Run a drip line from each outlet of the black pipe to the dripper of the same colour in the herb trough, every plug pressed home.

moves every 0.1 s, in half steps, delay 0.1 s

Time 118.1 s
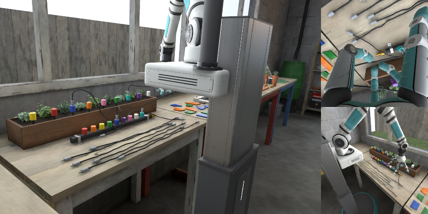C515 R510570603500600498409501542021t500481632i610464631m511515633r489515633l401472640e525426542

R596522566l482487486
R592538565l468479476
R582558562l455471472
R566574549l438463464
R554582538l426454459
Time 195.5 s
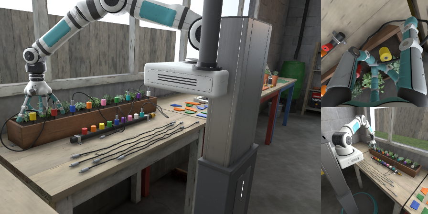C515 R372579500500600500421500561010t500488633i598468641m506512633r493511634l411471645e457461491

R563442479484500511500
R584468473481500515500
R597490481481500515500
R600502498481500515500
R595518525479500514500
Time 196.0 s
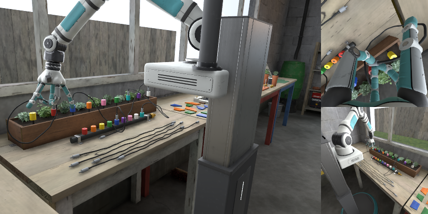C515 R388568494489598486421500561010t500488632i598468641m506511633r493511634l411471645e470437492

R584528552479500514500
R576536563479500514500
R569540559479500514500
R553548546479500514500
R533558530481498517500
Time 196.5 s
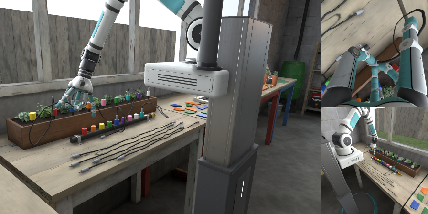C515 R409576505476592468421500561010t500488633i598468641m506511633r493511634l411471645e477433506

R517558517481498517500
R510550510481500515500
R507538507483500513500
R505526505488500512500
R504514503493500507500
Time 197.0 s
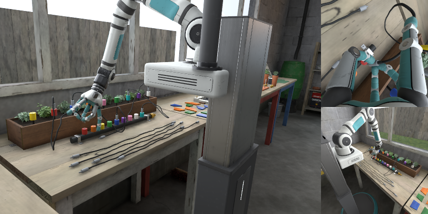C515 R413590510464580453421501561010t500488633i598468641m506511633r493511634l411471645e473446520

hold
hold
hold
hold
hold
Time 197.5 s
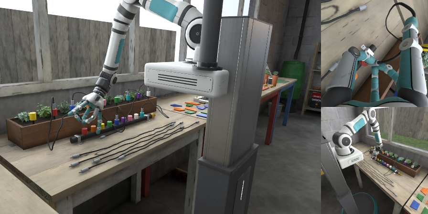C515 R414592510462578450421500561010t500488633i598468641m506511633r493511634l411471645e472449522

hold
hold
R504508499497500508500
R502516498494500513500
R502516500
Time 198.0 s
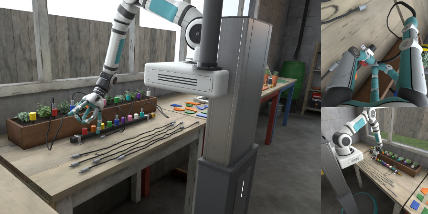C515 R414592510461577449421499561010t500488633i598468641m506511633r493511634l411471645e472450522

R502510500499500504500t500507495
R504508499m497493495
R504506499
R506502503502500498500r503493494
R507500505505500497500
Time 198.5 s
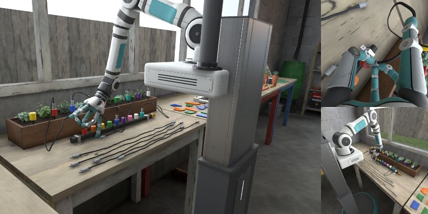C515 R413596510457574448421497561010t500488633i598468641m506511633r494511634l411471646e471454524

R509498508505500497500
R509498508505500495500
R508498510507500495500
R509498508507500495500
R507500505505500497500
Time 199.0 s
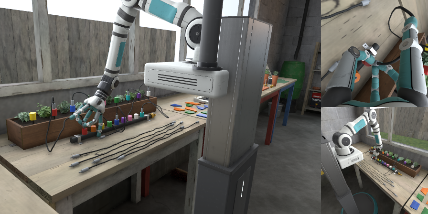C515 R415596511460578452420497560010t500487633i598468641m507511633r494512633l412471646e472452523

R506500503
hold
hold
hold
hold
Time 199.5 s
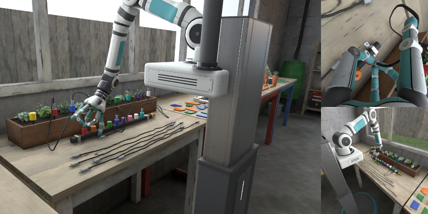C515 R415596512461579453420497560010t500487633i598468641m507511632r494511633l412471646e472451523

hold
hold
hold
hold
hold
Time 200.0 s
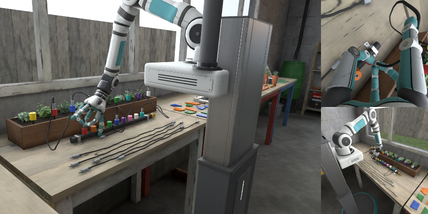C515 R415596512461580453420497560010t500487633i598468641m507511632r494511633l412471646e472451523

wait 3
Rt500510492m495493494r504492493l499500499
Rm495492494
R502502500
R502506500r504491493
R502508500t500511492
R502508498
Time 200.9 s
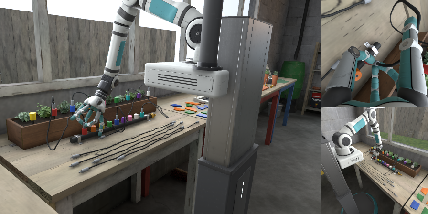C515 R415596512461580453420497560009t500487633i598468641m507510632r494511633l411471645e472451523

hold
hold
hold
hold
hold
